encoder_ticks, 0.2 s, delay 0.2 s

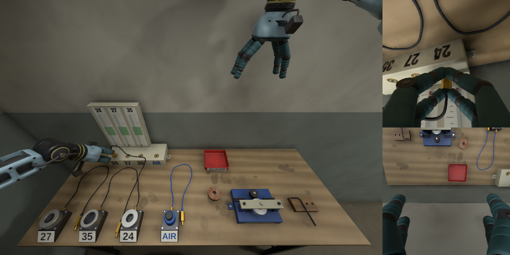R joints 140 13 -133 42 -39 110 109, 530 -204 458, 0 0 -100, 0 100 0, 112, tips 19 -66 131, 19 66 131, -19 66 131, -19 -66 131. L joints 78 87 -95 108 -99 40 93, 514 386 87, 55 -18 -82, 34 94 2, 0, tips 19 4 129, 19 -6 130, -19 -8 131, -19 9 131. Torso joints 723. Base. Camera 135 -1 582, 76 -1 -66, -1 -100 0
3636,2201,540,2531,1599,3297,3292,112,19,-66,131,19,66,131,-19,66,131,-19,-66,131,2940,3039,970,3278,923,2499,3108,0,19,4,129,19,-6,130,-19,-8,131,-19,9,131,723,0,0,2048

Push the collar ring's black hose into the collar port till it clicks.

3622,2188,540,2502,1598,3305,3283,112,19,-66,131,19,66,131,-19,66,131,-19,-66,131,2916,3016,955,3251,914,2470,3110,0,19,-17,115,19,27,105,-19,27,105,-19,-27,105,722,0,0,2048
